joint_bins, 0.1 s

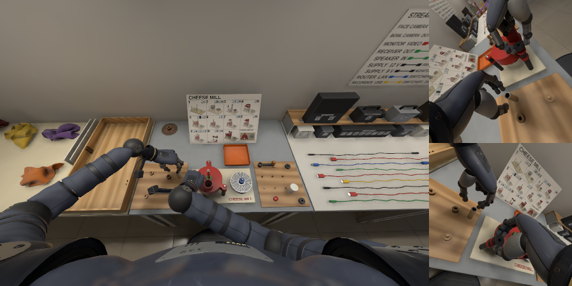R joints 8 -5 -65 102 -30 -97 67, 347 98 992, 0 1 -100, 99 -15 0, 24, tips 14 28 125, 24 66 125, 6 67 125, -10 43 56, -22 42 51. L joints 24 49 -48 95 82 -56 -57, 442 202 962, 0 0 -100, -18 98 0, 29, tips 15 -24 124, 24 -69 125, 7 -69 125, -10 -40 66, -21 -39 60. Torso joints 924. Base. Head 0 54. Camera 123 1 1625, 58 0 -81, 0 -100 0

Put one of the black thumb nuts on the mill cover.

137 137 121 134 142 133 123 76 128 127 128 128 129 128 128 129 128 128 128 128 128 128 128 128 128 128 128 128 128 128 78 128 128 128 128 128 128 128 128 128 128 128 128 128 128 128 128 128 128 128 128 128
